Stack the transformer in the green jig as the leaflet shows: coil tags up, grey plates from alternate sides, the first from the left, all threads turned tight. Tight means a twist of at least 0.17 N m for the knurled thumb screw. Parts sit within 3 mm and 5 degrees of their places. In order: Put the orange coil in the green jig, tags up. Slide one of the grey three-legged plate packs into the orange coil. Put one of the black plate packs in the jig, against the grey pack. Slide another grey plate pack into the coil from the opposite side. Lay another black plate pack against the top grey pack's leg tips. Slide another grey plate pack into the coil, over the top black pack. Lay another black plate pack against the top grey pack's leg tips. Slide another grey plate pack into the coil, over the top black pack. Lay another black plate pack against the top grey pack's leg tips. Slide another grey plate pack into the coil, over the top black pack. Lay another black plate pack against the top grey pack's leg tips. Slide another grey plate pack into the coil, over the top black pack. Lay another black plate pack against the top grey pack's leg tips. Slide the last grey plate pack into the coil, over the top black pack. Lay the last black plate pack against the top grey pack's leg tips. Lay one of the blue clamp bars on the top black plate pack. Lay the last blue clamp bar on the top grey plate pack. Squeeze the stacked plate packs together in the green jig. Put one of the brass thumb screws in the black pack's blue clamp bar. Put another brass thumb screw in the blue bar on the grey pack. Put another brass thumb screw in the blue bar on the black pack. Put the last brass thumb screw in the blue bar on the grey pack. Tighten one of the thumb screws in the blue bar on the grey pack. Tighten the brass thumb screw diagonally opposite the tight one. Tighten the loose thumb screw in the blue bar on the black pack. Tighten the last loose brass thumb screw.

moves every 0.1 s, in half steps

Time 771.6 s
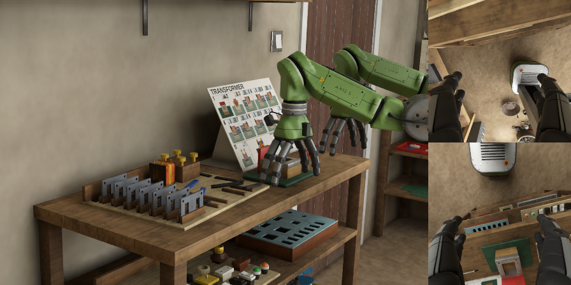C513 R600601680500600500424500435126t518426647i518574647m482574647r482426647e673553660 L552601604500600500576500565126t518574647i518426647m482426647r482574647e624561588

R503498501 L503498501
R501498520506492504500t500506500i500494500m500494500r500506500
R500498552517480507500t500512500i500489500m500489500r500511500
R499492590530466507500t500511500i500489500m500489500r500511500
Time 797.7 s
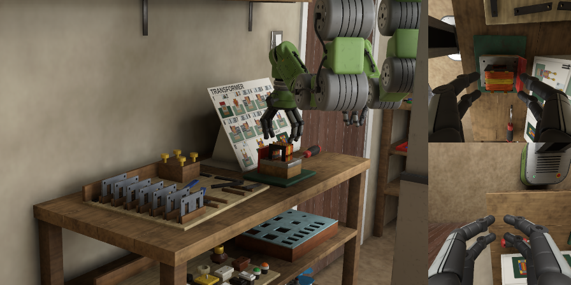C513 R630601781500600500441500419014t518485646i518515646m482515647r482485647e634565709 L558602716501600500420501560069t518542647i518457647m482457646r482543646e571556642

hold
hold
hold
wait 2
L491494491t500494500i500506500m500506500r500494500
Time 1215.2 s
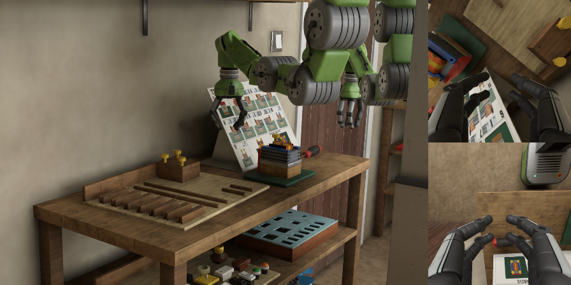C513 R625602775500600500441500419022t518481647i518519647m482519647r482481646e629561701 L513596723501600499400501501036t519526646i518474647m482474646r482526646e547546654

L405514477501568502500
L405516477503568501500
L407522476503568501500
L409528477501566502500
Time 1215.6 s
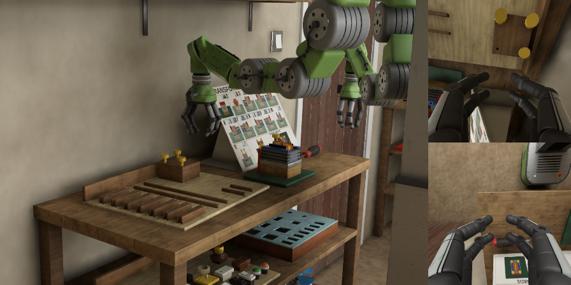C513 R625602775500600500441500419022t518481647i518519647m482519647r482481646e629561701 L492600718501600499414501550036t519526646i518474647m482474646r482526646e535547654

L423530481501560502500
L440530484501550502500
L461526489501536502500
L478518493504524503500
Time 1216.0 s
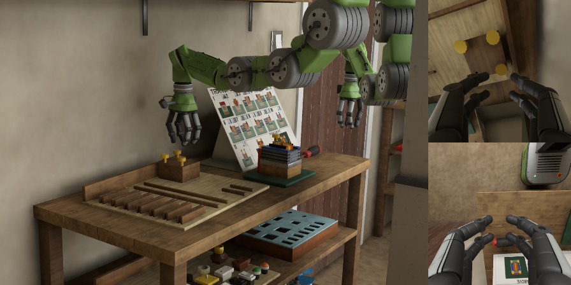C513 R625602775500600500441500419022t518481647i518519647m482519647r482481646e629561701 L481606715501600499434502575036t519526646i518474647m482474646r482526646e527546655

L491510496
L498502496501502502500
hold
hold
hold
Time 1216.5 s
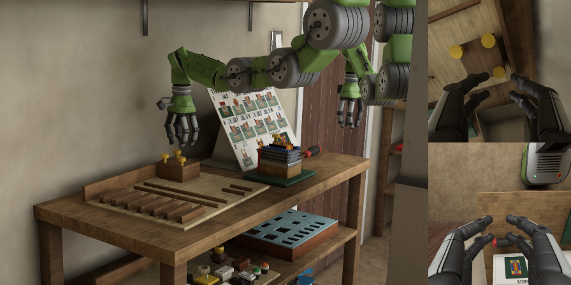C513 R625602775500600500441500419022t518481647i518519647m482519647r482481646e629561701 L479608715500600500438500578036t519526646i518474647m482474646r482526646e527547654

L503502496
L503506496
L503512496
L503518496
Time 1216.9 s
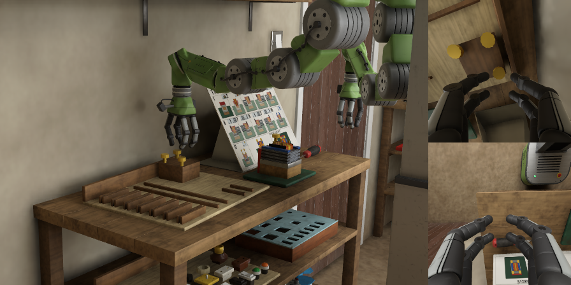C513 R625602775500600500441500419022t518481647i518519647m482519647r482481646e629561701 L479609715500600500437500578036t519526646i518474647m482474646r482526646e527548654

L503520496
L501516497
L501512497
L501508497
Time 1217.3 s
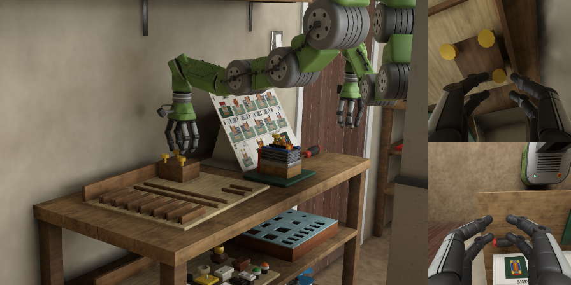C513 R625602775500600500441500419022t518481647i518519647m482519647r482481646e629561701 L479613715500600500437500578036t519526646i518474647m482474646r482526646e527549654

hold
L503500496
hold
hold
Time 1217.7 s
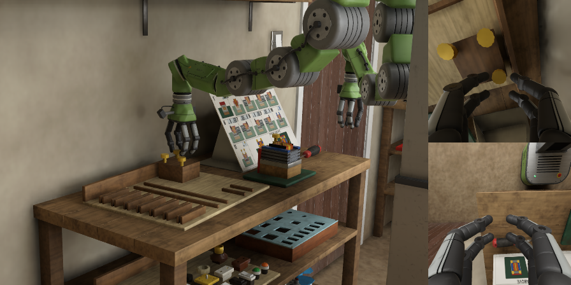C513 R625602775500600500441500419022t518481647i518519647m482519647r482481646e629561701 L479614715500600500438500578036t519526646i518474647m482474646r482526646e527549654

Lt500498500i500503499m500502500r500498500
Lt500493500i500509499m500508500r500492500
Lt500489500i500511500m500511500r500489500
Lt500496499i500508498m500508498r500492498
Lt500489496i500519493m500518493r500482493
